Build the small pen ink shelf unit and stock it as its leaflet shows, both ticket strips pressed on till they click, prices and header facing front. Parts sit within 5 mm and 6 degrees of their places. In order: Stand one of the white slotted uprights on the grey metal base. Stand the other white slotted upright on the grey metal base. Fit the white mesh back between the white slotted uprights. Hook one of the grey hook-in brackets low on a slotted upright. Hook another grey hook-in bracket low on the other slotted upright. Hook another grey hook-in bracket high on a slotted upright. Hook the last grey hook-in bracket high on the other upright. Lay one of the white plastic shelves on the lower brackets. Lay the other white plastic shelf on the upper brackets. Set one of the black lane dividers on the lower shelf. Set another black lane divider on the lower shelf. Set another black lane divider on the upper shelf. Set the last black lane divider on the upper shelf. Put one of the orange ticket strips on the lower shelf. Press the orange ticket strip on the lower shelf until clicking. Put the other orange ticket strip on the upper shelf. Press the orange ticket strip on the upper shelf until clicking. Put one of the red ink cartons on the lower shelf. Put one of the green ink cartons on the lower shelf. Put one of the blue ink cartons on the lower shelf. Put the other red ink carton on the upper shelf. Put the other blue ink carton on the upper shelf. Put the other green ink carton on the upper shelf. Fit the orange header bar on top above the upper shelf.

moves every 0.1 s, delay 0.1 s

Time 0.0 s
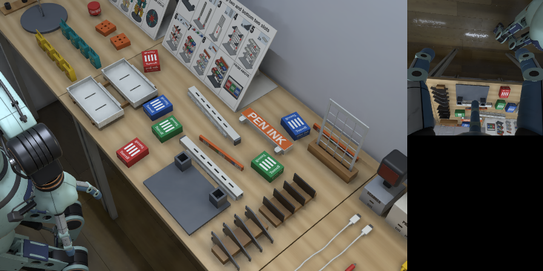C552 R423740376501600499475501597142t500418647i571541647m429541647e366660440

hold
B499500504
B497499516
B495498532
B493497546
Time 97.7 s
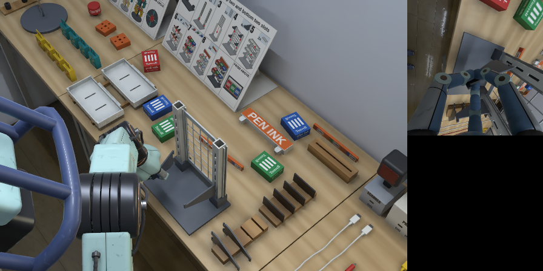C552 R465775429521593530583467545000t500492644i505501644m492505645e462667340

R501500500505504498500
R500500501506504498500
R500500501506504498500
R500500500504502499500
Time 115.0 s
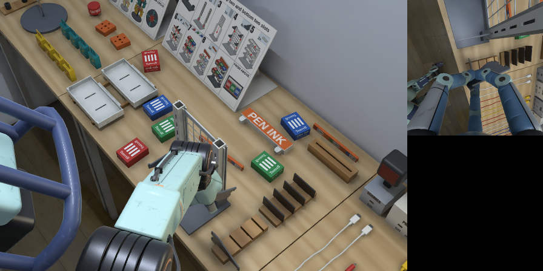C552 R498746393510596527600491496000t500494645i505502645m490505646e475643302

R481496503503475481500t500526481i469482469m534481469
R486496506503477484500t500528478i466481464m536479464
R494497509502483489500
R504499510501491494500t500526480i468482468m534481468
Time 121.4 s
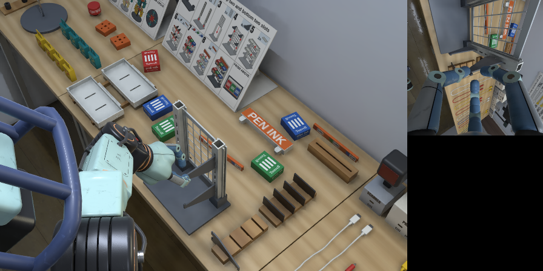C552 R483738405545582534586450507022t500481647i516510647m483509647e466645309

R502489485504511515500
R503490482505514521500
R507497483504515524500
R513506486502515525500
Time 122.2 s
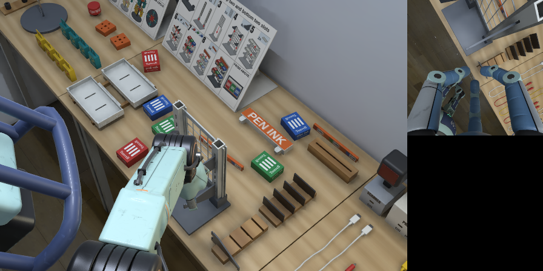C552 R490739393507595530595502470022t500481647i516510647m483509647e473642298

R525530471494522525500
R523532473495522525500
R524535476497522526500
R526538479499523525500
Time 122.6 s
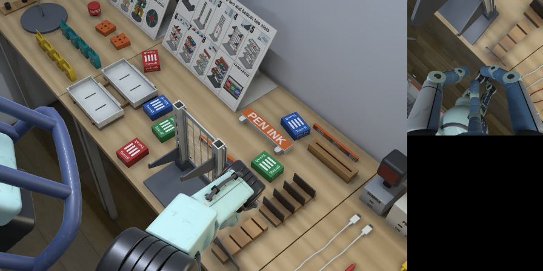C552 R503753380476594526569535437022t500481647i516510647m483509647e483645302

R529542482502523523500
R530544484505523521500
R527542487505521516500
R523538491504518511500
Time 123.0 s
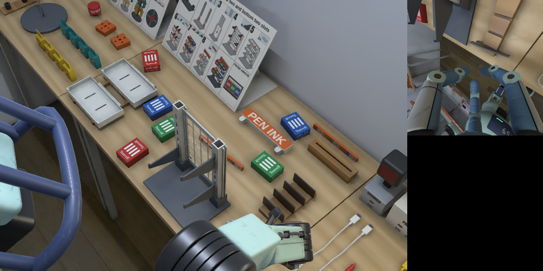C552 R515771372454579540527555421022t500481647i516510647m483509647e502655309

R516533495504514507500
R510529498503510504500
R503522501501506502500
R499514503500503501500
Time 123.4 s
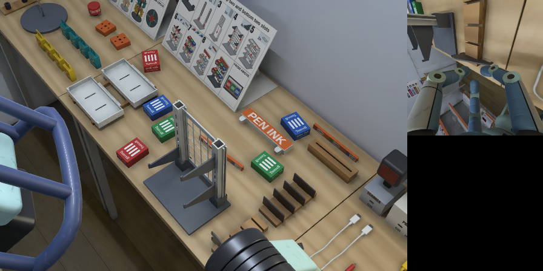C552 R523786370455571554502562421022t500481647i516510647m483509647e516666312

R498508503
hold
hold
hold
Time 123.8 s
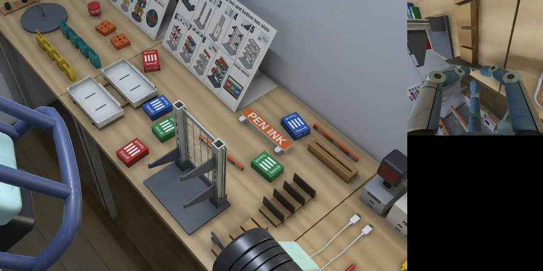C552 R522790371455570556499562421022t500481647i516510647m483509647e518669313

R498504504
R496509508
R493513510499499499500
R492514511
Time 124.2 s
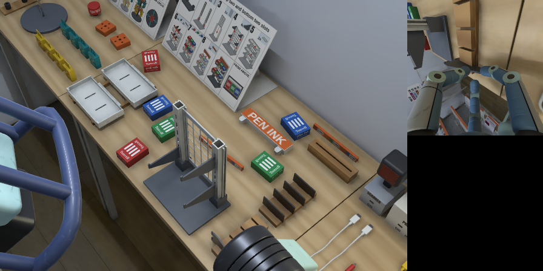C552 R521793374455570555499562421022t500481647i516510647m483509647e519671315

R493512509
R495509506
R498504503
hold
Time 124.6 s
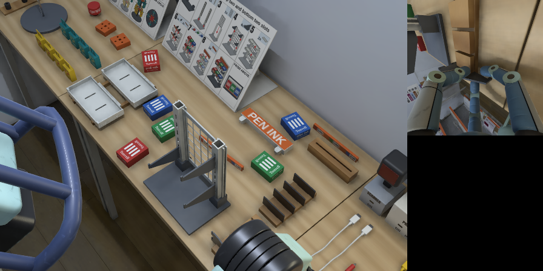C552 R518798377455571555500561421022t500481647i516510647m483509647e519674319

R500500500
Rt500505500i495497500m505498500
hold
Rt500505500i495497500
Rt500505500i495497500m505497500
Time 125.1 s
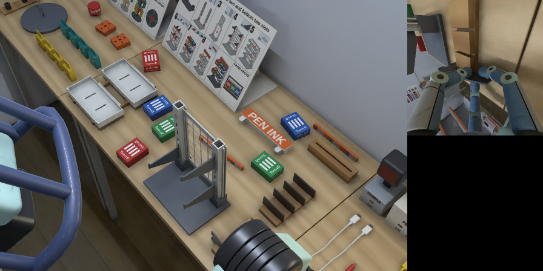C552 R518798377456571555500561421013t500486647i513508647m487507647e519674320

Rt500505500i495497500m505497500
Rt500505500i495497500m500500499
Rt500505500i495497499m500500499
Rt500505500i495497499
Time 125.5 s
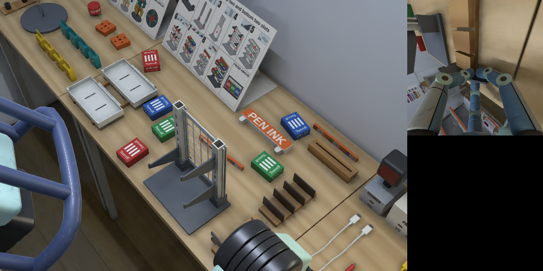C552 R518798377456571555500561421005t500491647i508505647m488507647e519674320

Rt500503498i494496496m507496497
Rt500510493i485491489m517490490
Rt500517487i476486480m526485482
Rt500517489i477487482m524486483
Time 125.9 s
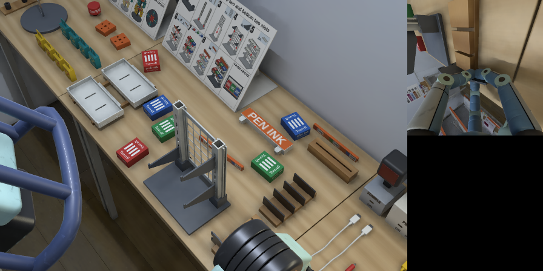C552 R518798377456571555500561421001t500493646i505503646m489506646e519674320

Rt500513493i482490487m519489488
Rt500512493
Rt500513492i481489486m520489487
Rt500516490i479488483m523487484
Rt500518489i476486481m525486482
R500496500t500513492i482489486m520489487
R500489500t500509495i486492491m515492491
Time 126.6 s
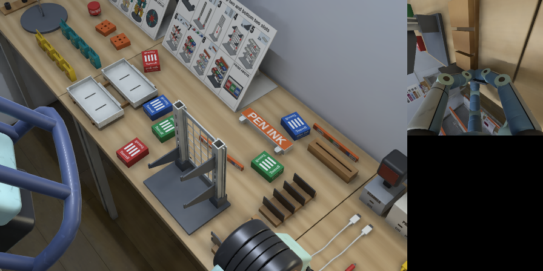C552 R518798377455571555500561421000t500494645i505503646m490506646e519674320

R500482500t500506497i490494494m511494494
R501476501t500504498i492496496m509495496
R500472501t500503499i494497497m507497497
R500471500t500502498i495498497m506497497
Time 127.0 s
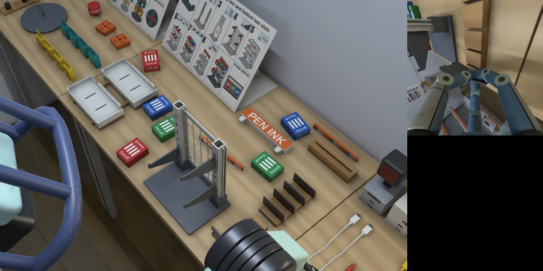C552 R518789377456571555500561421001t500493646i506503646m489506647e515669317

R500472500t500502499i496498498m505498498
R500472500t500502499i497499498m504498498
R500473500t500502499
R500473500t500502499m503498498
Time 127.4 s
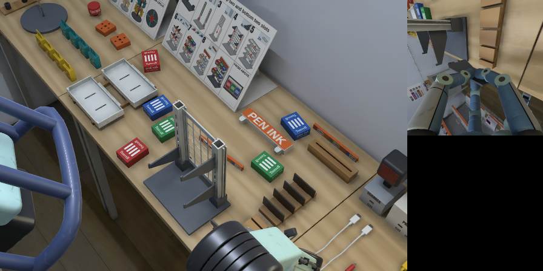C552 R518776377456571555500561421003t500491646i506503647m489507647e509661312

R500477500t500501499i498500499
R500482500
R500490500t500501500m503498499
R500496500
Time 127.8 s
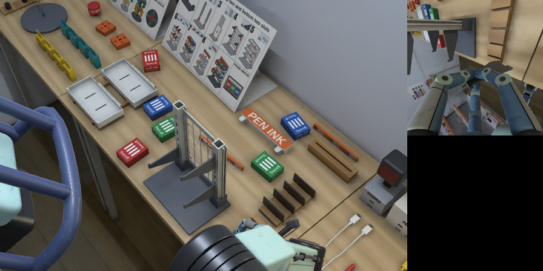C552 R518767377456571555500561421003t500491646i507503646m489507647e504656308

Rm502498499
hold
hold
R496494503501497499500t500508496i489494494m512493493
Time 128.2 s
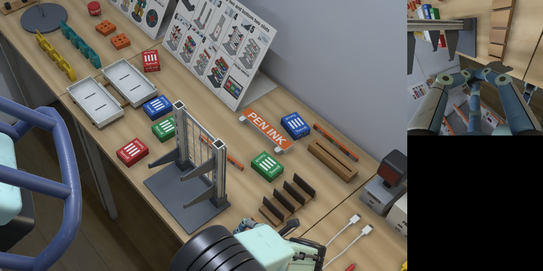C552 R518766377456571555500561421004t500491647i507503647m489507647e504655307

R490487505501494496500t500519488i476487481m526485481
R482479507502490493500t500529478i465480465m536479466
R476472509502486490500t500530476i464480461m537478462
R470463510503482487500t500529477i464480462m537479463
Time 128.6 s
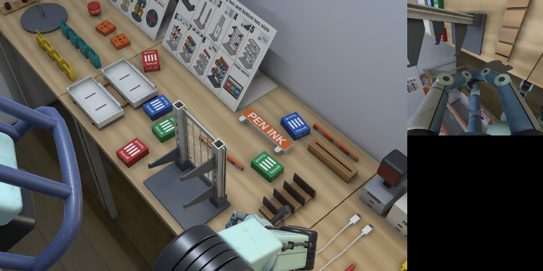C552 R514761379455573552511562423000t500494645i505502645m491506646e499652306

R465457511504478483500
R464455510505475480500
R466456510506474479500
R471459511506474479500
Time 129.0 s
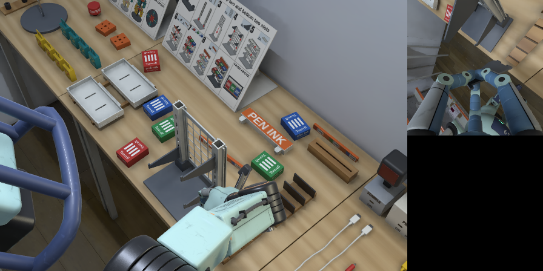C552 R497741384461582542555557439000t500494645i505502645m491506646e483644298

R476464513506475478500
R480468517506476477500
R483472520506477477500
R482478525506476476500
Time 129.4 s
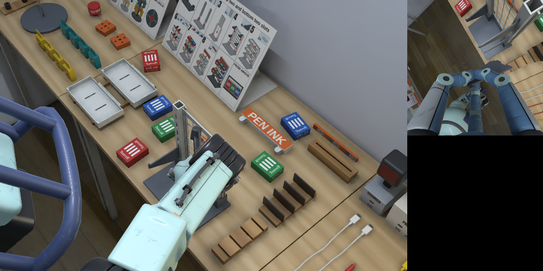C552 R487726390477590538589535471000t500494645i505502645m491506646e474640290

R480486529505477475500
R476498534503477475500
R471509538502478475500
R469522539500480476500
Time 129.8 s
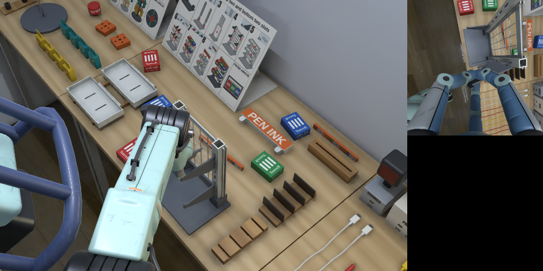C552 R478722403498592539600499507000t500494645i505502645m491506646e471640294

R468531538498482478500m536478464
R473535534497485482500
R479533530498488485500
R488529525499491488500
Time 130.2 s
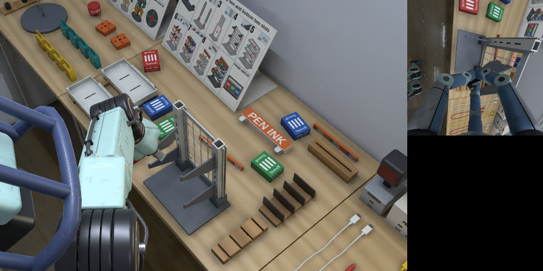C552 R467733418516591538591472530000t500494645i505502645m491506646e466647313

R496522521499494491500
R503514516499496495500
R507507512500498498500
R505503506
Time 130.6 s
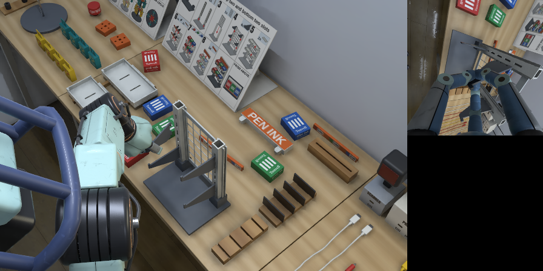C552 R464743428525589538583460540000t500494645i505502645m491506646e462653325

hold
R500500499500500499500
hold
hold
